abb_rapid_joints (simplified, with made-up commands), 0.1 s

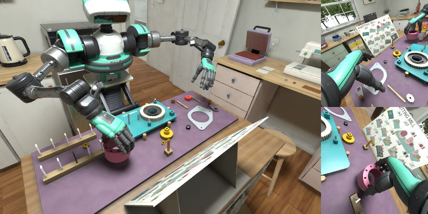R joints 74 50 -54 85 80 -70 -12, 594 -234 109, 0 -1 -100, 78 63 -1, 86, tips 15 -3 125, 21 97 126, 4 98 125, -12 94 122, -28 95 107. L joints 102 78 -90 101 122 -46 -7, 521 252 179, 0 -47 -88, -88 41 -22, 96, tips 15 12 123, 21 -106 124, 4 -106 125, -13 -107 122, -28 -104 102. Torso joints 227. Base. Camera 1005 -380 558, -64 52 -57, 61 79 4
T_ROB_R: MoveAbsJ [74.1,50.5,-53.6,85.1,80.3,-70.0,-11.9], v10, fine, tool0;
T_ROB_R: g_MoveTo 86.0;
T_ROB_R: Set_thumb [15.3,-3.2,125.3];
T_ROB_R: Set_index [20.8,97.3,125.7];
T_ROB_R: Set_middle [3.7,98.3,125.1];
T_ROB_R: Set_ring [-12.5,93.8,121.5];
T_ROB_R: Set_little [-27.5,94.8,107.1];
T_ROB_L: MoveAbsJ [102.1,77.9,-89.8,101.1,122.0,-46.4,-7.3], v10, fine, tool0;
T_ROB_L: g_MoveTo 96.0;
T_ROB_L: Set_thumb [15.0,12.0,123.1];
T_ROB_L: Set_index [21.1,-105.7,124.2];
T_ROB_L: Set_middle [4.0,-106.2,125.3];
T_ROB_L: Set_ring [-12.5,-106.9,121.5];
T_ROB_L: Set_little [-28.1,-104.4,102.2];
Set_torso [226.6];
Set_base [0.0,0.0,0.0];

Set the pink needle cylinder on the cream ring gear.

T_ROB_R: MoveAbsJ [76.8,51.4,-57.4,97.7,67.6,-72.2,18.3], v600, fine, tool0;
T_ROB_R: g_MoveTo 71.4;
T_ROB_R: Set_thumb [13.3,14.8,127.3];
T_ROB_R: Set_index [20.1,84.7,127.3];
T_ROB_R: Set_middle [4.1,91.0,125.2];
T_ROB_R: Set_ring [-12.5,89.8,121.6];
T_ROB_R: Set_little [-27.2,95.0,106.7];
T_ROB_L: MoveAbsJ [102.2,78.0,-89.8,101.2,122.0,-46.4,-7.2], v10, fine, tool0;
Set_torso [225.7];
Set_base [0.0,0.2,0.0];
